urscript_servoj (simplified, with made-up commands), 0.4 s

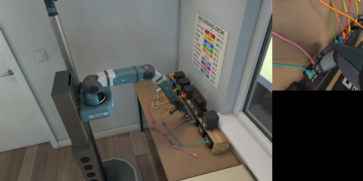R joints -8 86 66 -4 -91, 707 53 41, 50 -54 -67, 20 83 -52, 0, tips 10 35 124, 16 56 126, 6 44 66. Torso joints 802. Base. Camera 164 -1003 1219, 12 79 -60, 97 -21 -9
servoj([-0.1338, 1.5030, 1.1605, -0.0778, -1.5846])
rq_move(254)
set_thumb([0.010, 0.035, 0.124])
set_index([0.016, 0.056, 0.126])
set_middle([0.006, 0.044, 0.066])
set_torso([0.802])
set_base([0.000, 0.000, 0.0000])

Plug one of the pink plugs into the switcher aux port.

servoj([-0.1351, 1.5093, 1.1143, 0.0112, -1.5791])
rq_move(255)
set_thumb([0.013, 0.043, 0.122])
set_index([0.018, 0.047, 0.123])
set_middle([0.006, 0.044, 0.065])
set_base([0.000, 0.000, -0.0001])
